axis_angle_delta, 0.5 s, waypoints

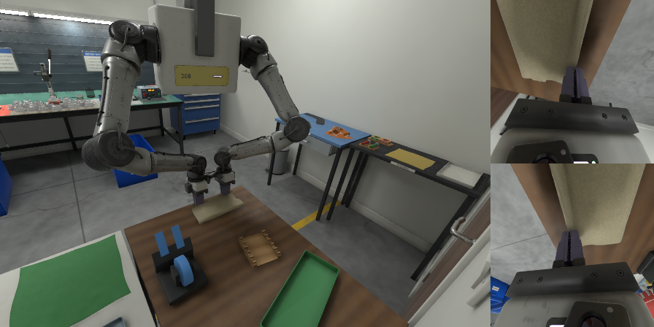R 209 -65 32, 17 3 -98, 98 14 17, 2. L 189 67 31, 17 2 -99, -98 -14 -17, 2. Base. Camera 938 -286 644, -75 45 -48, 47 88 8

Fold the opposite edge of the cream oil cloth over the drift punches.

right position: 0.0 0.0 0.0; rotation: -0.79 -0.61 -0.02 0.4; gripper: 4.5
left position: 0.0 0.0 0.0; gripper: 2.5
base: 0.0 0.0 0.0
